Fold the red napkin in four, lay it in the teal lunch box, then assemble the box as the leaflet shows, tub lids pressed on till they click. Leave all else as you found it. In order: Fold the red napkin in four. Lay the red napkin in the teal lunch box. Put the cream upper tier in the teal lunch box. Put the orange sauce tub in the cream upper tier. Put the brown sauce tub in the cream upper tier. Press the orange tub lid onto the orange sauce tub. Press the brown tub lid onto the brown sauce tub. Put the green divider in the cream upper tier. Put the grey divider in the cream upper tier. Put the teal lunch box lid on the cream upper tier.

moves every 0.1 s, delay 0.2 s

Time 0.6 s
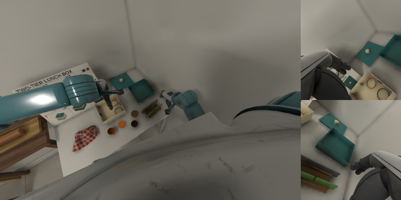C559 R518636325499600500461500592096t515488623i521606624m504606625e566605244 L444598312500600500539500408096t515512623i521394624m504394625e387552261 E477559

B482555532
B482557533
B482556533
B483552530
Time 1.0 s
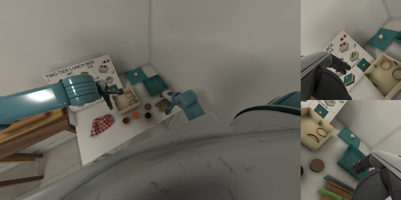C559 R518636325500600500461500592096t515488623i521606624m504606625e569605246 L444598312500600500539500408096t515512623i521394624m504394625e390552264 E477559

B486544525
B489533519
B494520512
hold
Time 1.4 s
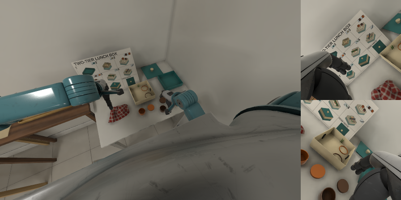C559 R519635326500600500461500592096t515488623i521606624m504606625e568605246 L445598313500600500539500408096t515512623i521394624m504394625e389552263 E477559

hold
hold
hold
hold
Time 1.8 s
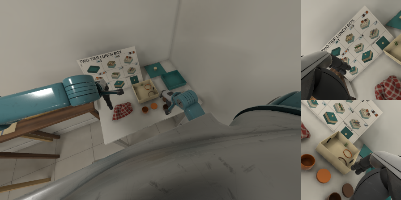C559 R518636325500600500461500592096t515488623i521606624m504606625e566605244 L444598312500600500539500408096t515512623i521394624m504394625e386552260 E477559

hold
hold
hold
hold
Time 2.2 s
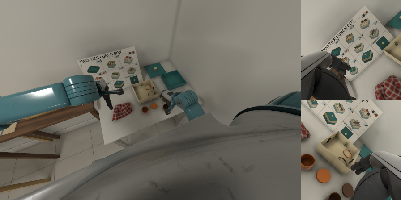C559 R518635325500600500461500592096t515488623i521606624m504606625e566605245 L444598313500600500539500408096t515512623i521394624m504394625e387552261 E477559

R500501500 L500501500e501505499
R500506500e502505501 L500506500e504527496
R500515500e503514502 L500515500e508551493
R500522500e504520502 L500523500e512565491
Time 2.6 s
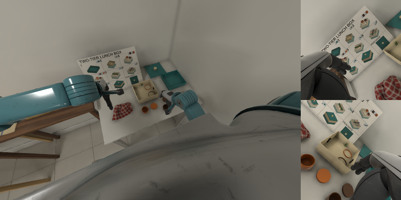C559 R518636326500600500461500592096t515488623i521606624m504606625e566605245 L444598313500600500539500408096t515512623i521394624m504394625e387553261 E477559

R500524500e503521502 L500524501e515565491
R500522500e503520502 L500522500e517560492
R500516500e503518502 L500517499e518553493
R500507500e502510502 Le519539493
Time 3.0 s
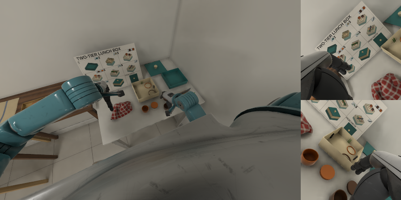C559 R519636324500600500461500592096t515488623i521606624m504606625e568603243 L445599311500600500539500408096t515512623i521394624m504394625e392568255 E477559

hold
Le506506497
hold
hold
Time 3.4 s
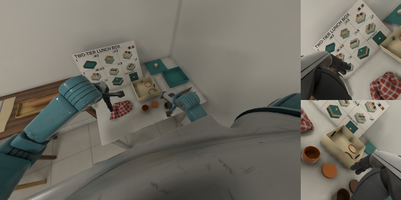C559 R519635323500600500461500592096t515488623i521606624m504606625e570604243 L446598310500600500539500408096t515512623i521394624m504394625e399580252 E477559

hold
R484496502500496500500t500505501i500495501m500495500e502503517 L489512499500504500500t500496501i500505501m500505500
R467493505500492500500t500510501i500490501m500489500e496506530 L476524498500508500500t500490501i500510501m500511500
R452494508500488500500t500511501i500488501m500488500e490506541 L466533497500511500500t500490501i500512501m500512500
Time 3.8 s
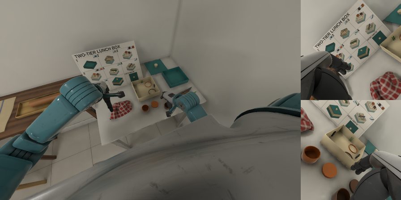C559 R519635323500600500460500592096t515488623i521605624m504606625e570604243 L445598310500600500539500408096t515512623i521395624m504394625e399581251 E477559

R446496509500486500500t500513500i500488500m500488500e484504545 L462536496500514500500t500488500i500512500m500512500
R444498509500484500500t500512500i500489500m500488500 L461538496500516500500t500488500i500511500m500512500
R444499509500484501500t500512500i500489500m500488500e474501542 L461539496501516499500t500488500i500511500m500512500
R444499509500484501500t500513500i500489500m500488500e476497544 L463539496501515499500t500488500i500511500m500512500
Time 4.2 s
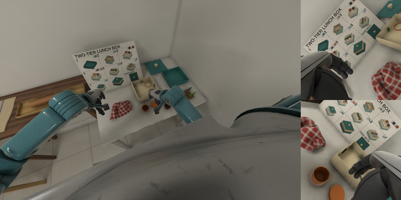C559 R499633326501600500445500583073t515503624i521590626m504591625e566606259 L431612308499600499522500402074t515498624i521410626m504409625e388580236 E477559

R447500508500485501500t500511500i500489500m500488500e479492546 L467539497500514500500t500489500i500511500m500512500
R457504507500489501500t500510500i500489500m500489500e481492534 L478536498500510500500t500490500i500511500m500511500
R469508505500494501500t500507500i500494500m500495500e485493522 L488531499501506500500t500491500i500506500m500505500
R483506502t500502500i500496500m500496500e492496511 L496519499t500498500i500504500m500504500
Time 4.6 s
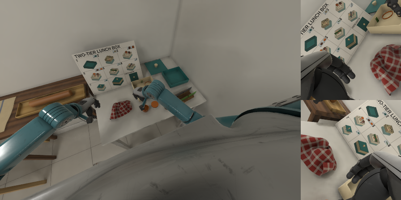C559 R476633330501600500428500569043t515517624i521576626m504576625e555605277 L417628307499600500501500400045t515484624i521424626m504424625e379576222 E477559

Rt500499500m500499500 L499507499500501500500t500497500
Rt500506499i500494499m500496499 Lt500498499i500504499
Rt500502500i500499500m500499500 Lt500489498i500508498m500504499
Rt500505499i500497499m500498499 Lt500499500i500501500m500501500
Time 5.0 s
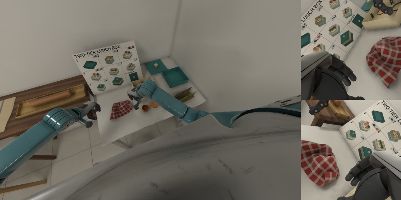C559 R470635330500600500425500567035t515521624i521570626m504571625e551603283 L415635307500600500497500400034t515479625i521430626m504429625e379577219 E477559

R498502500500496500500t500495500i500507500m500505500 Li500497501m500499500
R495505500500489500500
R493508501500484500500
R493508500500482500500
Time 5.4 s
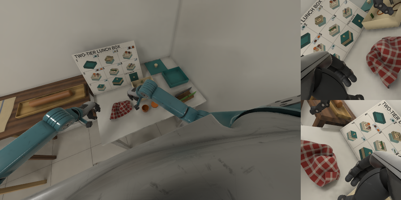C559 R470636330500600500423500563033t515523624i521571625m504572625e552603283 L415635307500600500497500400030t515476624i521431625m504430625e379576219 E477559

R494507500500481500500
R494507500499480500500
R494508500499480500500
R494507501500480500500
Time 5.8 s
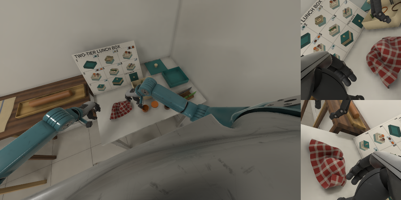C559 R467639330500600500409500541040t515520624i521575625m504574625e553601289 L415635307500600500497500400031t515476624i521430626m504430625e379576219 E477559

R494506500500480501500
R494506500500481501500
R494507500500481500500
R493507500500480500500
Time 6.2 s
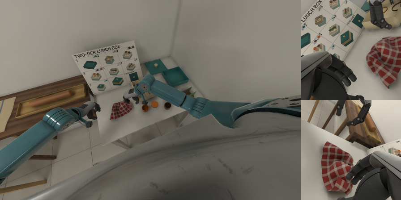C559 R464642330500600500401500513040t515519624i521575625m504574625e552597296 L415635307500600500497500400031t515476624i521430626m504430625e379576219 E477559

R493507500499480500500
R493507500499480500500
R494507500500480500500
R494506500500481500500
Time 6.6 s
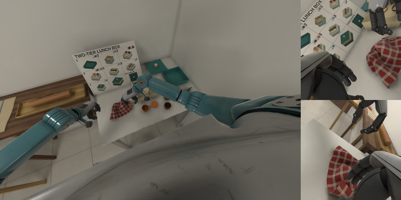C559 R461645330500600500401500484040t515519624i521575625m504574625e547593302 L415635307500600500497500400031t515476624i521430626m504430625e379576219 E477559

R494507500500481500500
R494507500500480500500
R495509500500481500500
R496510500500482500500
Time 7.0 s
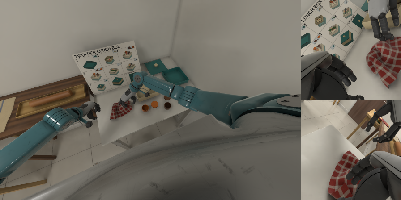C559 R459648330500600500410500457040t515519624i521575625m504574625e539589305 L415635307500600500497500400031t515476624i521430626m504430625e379576219 E477559

R498514500501486500500
R499517500
R500515500
R500508500
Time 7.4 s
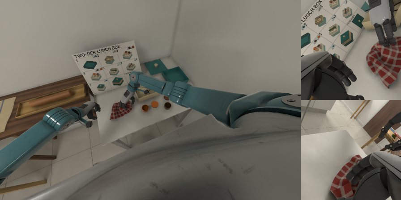C559 R457653330500600500422500437040t515519624i521575625m504574625e528584307 L415635307500600500497500400031t515476624i521430626m504430625e379576219 E477559

hold
hold
hold
Rt500505500i500496500m500496500
R501500501
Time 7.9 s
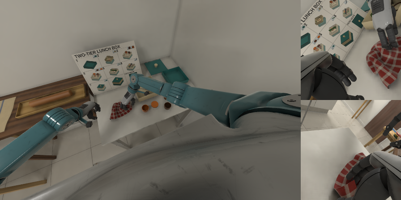C559 R457656330500600500422500438040t515519624i521575625m504574625e525584306 L415635307500600500497500400031t515476624i521430626m504430625e379576219 E477559

Ri500496500m500496500
R501500502t500504500i500496500m500496500
Ri500496500m500496500
R501499501t500503500i500496500m500496500
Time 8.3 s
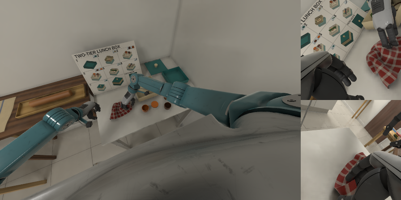C559 R458656331500600500422500438031t515524624i521570625m504570625e525584307 L415635307500600500497500400031t515476624i521430626m504430625e379576219 E477559

Rt500503500i500496500m500496500
R502500501t500503500i500496500m500496500
Rt500504500i500496500m500496500
R501500501t500504500i500495500m500496500
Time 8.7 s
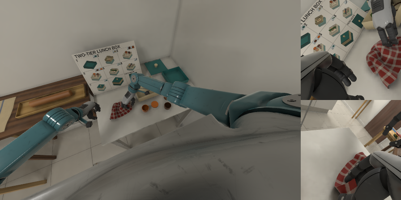C559 R458656331500600500422500438022t515528624i521565625m504565625e526584307 L415635307500600500497500400031t515476624i521430626m504430625e379576219 E477559

R501500501t500504500i500495500m500496500
Rt500504500i500495500m500496500
R501500501t499504500i500495500m500496500
R501500501t499504500i500495500m500495500
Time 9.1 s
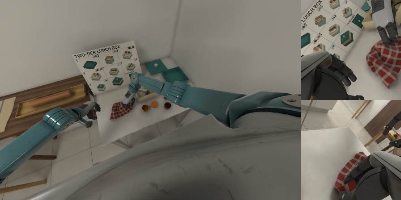C559 R459656331500600500422500438012t516532624i521560625m504560625e526584307 L415635307500600500497500400031t515476624i521430626m504430625e379576219 E477559

Rt500504500i500495500m500495500
Rt500504500i500495500m500495500
Rt500504500i500494500m500495500
Rt500504500i500494499m500495500
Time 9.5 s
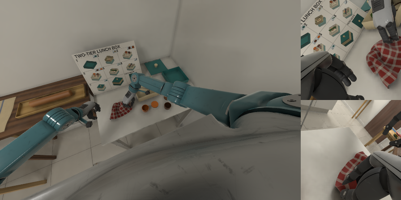C559 R459656332500600500422500438002t515537624i521554626m504554625e526583307 L415635307500600500497500400031t515476624i521430626m504430625e379576219 E477559

Rt500505500m500495500
Rt500506500m500496500
Rm500499500
Rt502514495i499490496m500496498
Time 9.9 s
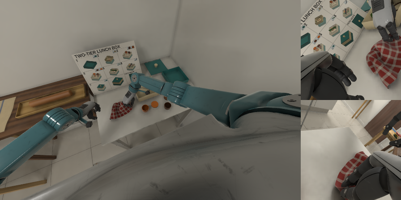C559 R459656332500600500422500438000t515538625i521551626m504549626e526583307 L415635307500600500497500400031t515476624i521430626m504430625e379576219 E477559

Rt503524490i498483493m501492496
Rt504529486i497479490m501490494
hold
hold
